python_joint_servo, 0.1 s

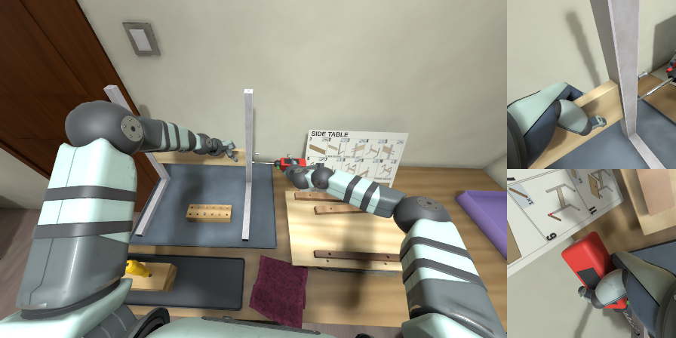R joints 81 31 82 88 24 41 112, 699 -83 161, 98 20 5, 5 1 -100, 12, tips 12 23 101, 16 49 103, 3 45 102, -11 52 99. L joints 125 9 5 84 -16 -1 10, 665 144 183, 2 -47 -88, -100 -4 -1, 9, tips 12 -22 104, 18 -44 105, 3 -43 105, -11 -44 102. Torso joints 707. Base. Head 6 48. Camera 160 26 698, 65 6 -76, 10 -100 1
right.servo_j([1.415, 0.538, 1.430, 1.531, 0.427, 0.710, 1.946])
right.gripper.move(0.012)
right.move_thumb(0.012, 0.023, 0.101)
right.move_index(0.016, 0.049, 0.103)
right.move_middle(0.003, 0.045, 0.102)
right.move_ring(-0.011, 0.052, 0.099)
left.servo_j([2.177, 0.151, 0.085, 1.471, -0.281, -0.024, 0.167])
left.gripper.move(0.009)
left.move_thumb(0.012, -0.022, 0.104)
left.move_index(0.018, -0.044, 0.105)
left.move_middle(0.003, -0.043, 0.105)
left.move_ring(-0.011, -0.044, 0.102)
torso.move(0.707)
base.move(0.000, 0.000, 0.000)
head.move(0.097, 0.835)

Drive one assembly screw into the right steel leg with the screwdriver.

right.servo_j([1.419, 0.549, 1.430, 1.536, 0.432, 0.708, 1.945])
right.gripper.move(0.000)
right.move_thumb(0.017, 0.063, 0.081)
right.move_index(0.017, 0.030, 0.094)
right.move_middle(0.004, 0.038, 0.098)
right.move_ring(-0.011, 0.049, 0.098)
left.servo_j([2.182, 0.161, 0.081, 1.473, -0.285, -0.031, 0.168])
left.gripper.move(0.000)
left.move_thumb(0.021, -0.071, 0.072)
left.move_index(0.016, -0.023, 0.093)
left.move_middle(0.005, -0.020, 0.088)
left.move_ring(-0.010, -0.039, 0.100)
base.move(0.000, 0.000, -0.001)
